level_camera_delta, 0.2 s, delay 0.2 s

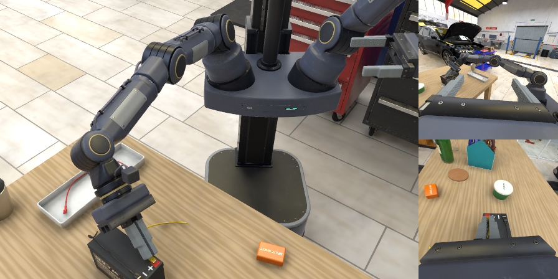R -117 666 403, 49 63 -60, -61 -25 -76, 4. L 331 426 729, -100 7 7, 7 0 100, 110. Camera 779, 0 68 74, 100 0 0

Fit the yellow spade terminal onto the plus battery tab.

R497500501499500498496 L499500500500500500500
